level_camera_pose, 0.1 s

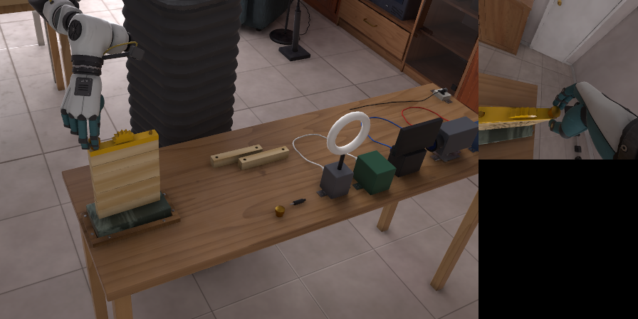R -263 700 896, -1 100 0, 1 0 -100, 28, tips 15 25 124, 24 69 126, 6 68 125, -10 41 64, -21 39 59. Base. Camera 968, 5 63 77, 100 -8 0
R434675474499600500501500400028t500500500i500500500m500500500r500500500l500500500 B500500500

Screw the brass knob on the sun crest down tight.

R434675474500600500540500409029r500500501l501501500
